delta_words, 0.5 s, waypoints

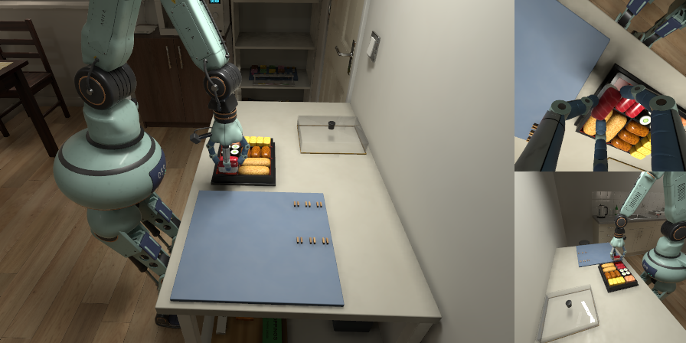R -84 556 743, 0 100 0, 0 0 100, 44, tips 0 -11 146, 36 21 147, -32 20 147. Base. Camera 641, 0 62 79, 100 0 0

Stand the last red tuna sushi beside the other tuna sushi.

R left 8 down 5 away 24 tipaway 0 close 15t500502499i496498499m504498499 B499500500
